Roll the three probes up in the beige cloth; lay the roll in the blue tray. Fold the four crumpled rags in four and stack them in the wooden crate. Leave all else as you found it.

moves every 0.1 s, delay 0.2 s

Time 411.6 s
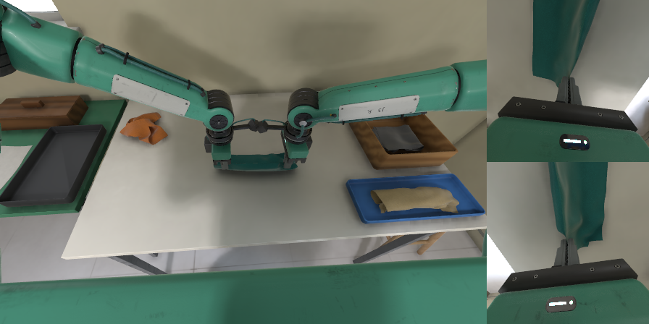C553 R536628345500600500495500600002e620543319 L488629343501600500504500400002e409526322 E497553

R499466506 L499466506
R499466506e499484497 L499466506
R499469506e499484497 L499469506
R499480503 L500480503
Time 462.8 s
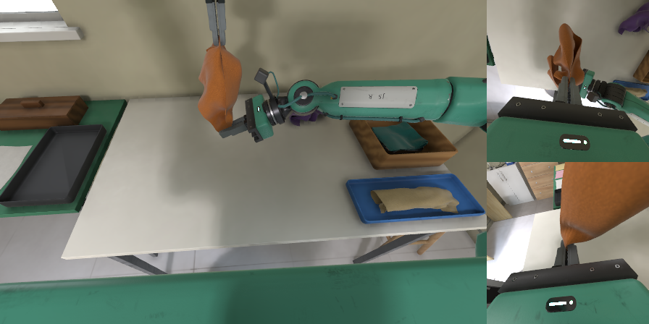C553 R489598346412547496495500600002e623555318 L488553365501600501600499501003e416490303 E497553

R525489501501500487500 L481507497502515494500
R525488502501500487500 L483509497502515495500
R524487503501500487500e501472492 L485511497503515495500
R522486504500500487500e499473493 L487512495503516495500e475514498
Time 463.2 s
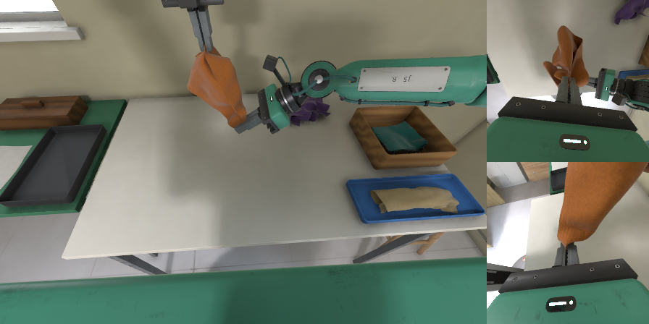C553 R500593347422563497496499600002e627542313 L481556364509600503597491479003e403496302 E497553

R520484504500500487500e498475494 L487513494503516495500e477515498
R519482505501500487500 L488514494503515495500e477517500
R517482506501499487500 L490515494503515494500e478519501
R516481506501500487500 L492516494502515494500e480519501
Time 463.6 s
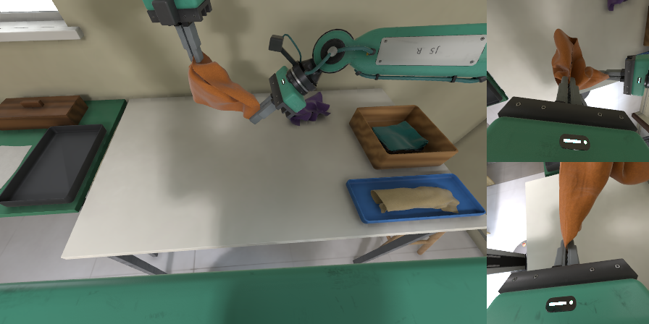C553 R509587349435576497496500600002e627531310 L476562363518598504589486457003e393501301 E497553

R514481506501500487500 L493517493502516495500
R513480507501500487500 L496517492503516495500
R511480506500500488500 L499518493504515495500
R510480504500500489500 L502518495505513493500
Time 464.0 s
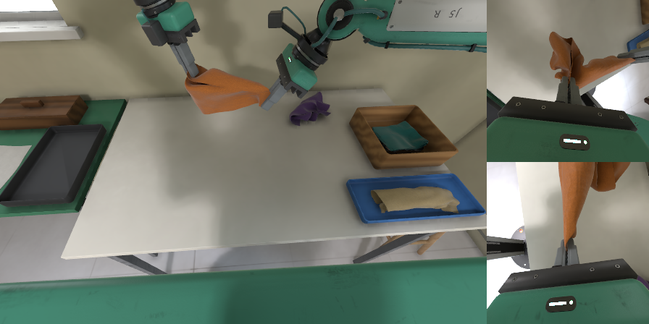C553 R516579353451587498496500600002e624521309 L473569360527596502575480437003e384509301 E497553

R509482502501500491500 L505516496507512491500
R508483501501500492500 L507516496508511491500e486519500
R507483501501500493500 L509516497509511491500e487519500
R506483501500500493500 L510516498509511491500e489521502
